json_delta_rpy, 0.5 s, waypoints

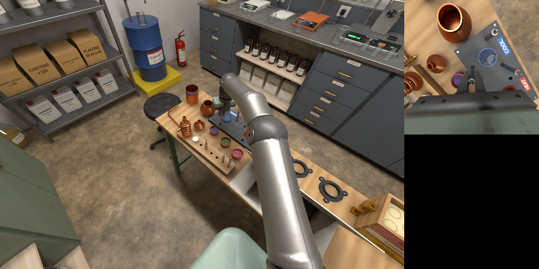R 507 588 110, 7 14 -99, 87 -49 -1, 11. Base. Head 46 53. Camera -15 204 765, 42 43 -80, 71 -70 0

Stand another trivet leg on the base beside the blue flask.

{"arm": {"position": {"x": 2.0, "y": 0.8, "z": -8.4}, "rotation": {"roll": 0.2, "pitch": -0.3, "yaw": 0.0}, "grip": 0.00}, "base": {"forward": 0.0, "left": -0.2, "turn_left": 0.0}}
